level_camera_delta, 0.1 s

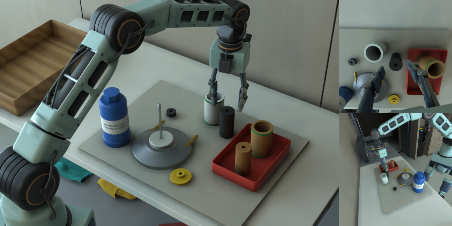R 124 980 1245, -1 100 0, 94 1 -35, 64. Base. Camera 1116, -2 63 77, 100 4 0

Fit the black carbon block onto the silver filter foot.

R501531500500500500500 B500500500
